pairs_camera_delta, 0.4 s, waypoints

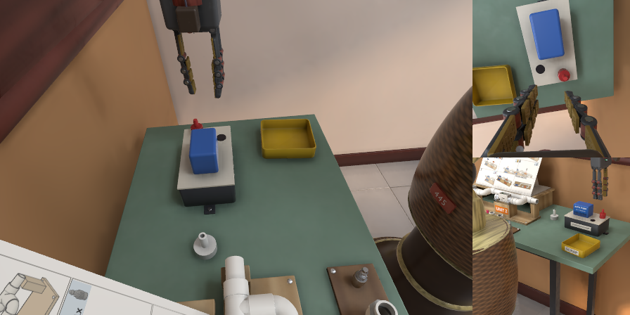R -66 -154 559, 5 65 76, -100 -2 8, 44. Camera 474, -5 -71 -70

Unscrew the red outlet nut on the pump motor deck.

position x=-43 y=+29 z=+6 rotation rx=-4.9 ry=+0.4 rz=-0.1
